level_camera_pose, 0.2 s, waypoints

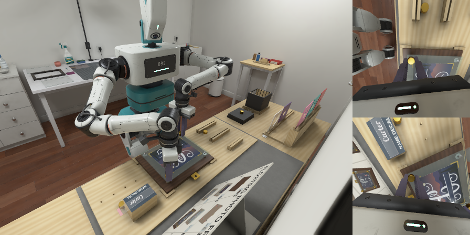R -14 555 457, 0 100 0, -15 0 99, 24. L 39 555 731, 0 100 0, 79 0 -62, 24. Base. Camera 626, 2 53 85, 100 -3 0
R497639364500600500485500599024 L510639433500600500579500438024 B500500500

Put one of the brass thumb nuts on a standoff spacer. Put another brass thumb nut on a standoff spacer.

R497639364500600500479500598034 L510639433500600500583500444034
